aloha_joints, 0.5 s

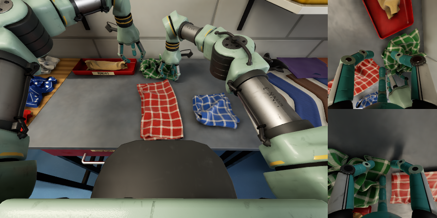R joints 96 -2 -102 34 -110 106 25, 653 -34 795, 1 1 -100, -92 38 -1, 42, tips 0 -29 146, 25 15 146, -25 15 146. L joints 109 18 -103 61 -109 102 15, 652 142 899, 18 -1 -98, 98 11 17, 46, tips 0 31 147, 27 -15 146, -26 -16 146. Torso joints 175. Base. Head 0 52. Camera 101 1 1204, 62 0 -79, 0 -100 0
[1.904, 0.322, -1.796, 1.065, -1.906, 1.787, 0.267, 0.32, 0.000, 0.031, 0.147, 0.027, -0.015, 0.146, -0.026, -0.016, 0.146, 1.682, -0.035, -1.779, 0.600, -1.921, 1.848, 0.428, 0.30, 0.000, -0.029, 0.146, 0.025, 0.015, 0.146, -0.025, 0.015, 0.146, 0.175, 0.000, 0.000, 0.000, 0.002, 0.900]

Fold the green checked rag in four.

[1.906, 0.324, -1.796, 1.069, -1.907, 1.788, 0.269, 0.32, 0.000, 0.031, 0.147, 0.027, -0.016, 0.147, -0.027, -0.016, 0.147, 1.676, -0.030, -1.781, 0.614, -1.924, 1.841, 0.440, 0.00, 0.000, -0.009, 0.139, 0.002, 0.001, 0.136, -0.002, 0.001, 0.136, 0.175, 0.000, 0.000, 0.000, 0.002, 0.900]
